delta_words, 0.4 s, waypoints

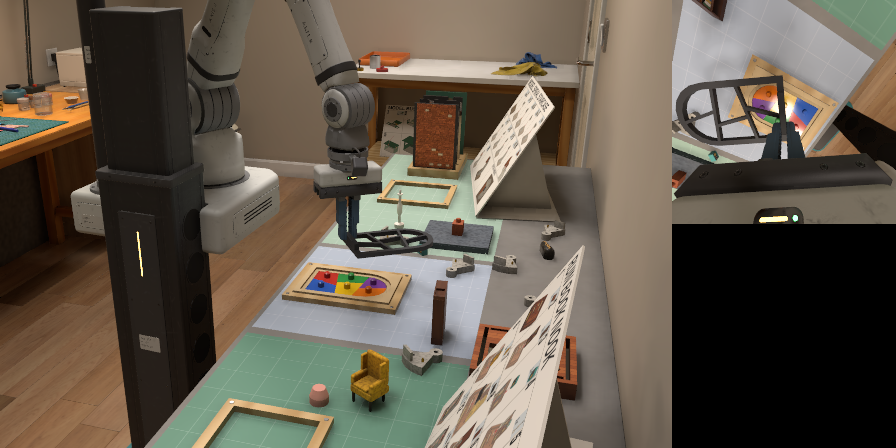R 19 463 1176, 0 100 0, -96 0 -29, 7. Base. Camera 580, 0 36 93, 100 0 0

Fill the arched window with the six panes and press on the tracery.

R left 56 down 36 away 46 cw 27 close 7 B500500500
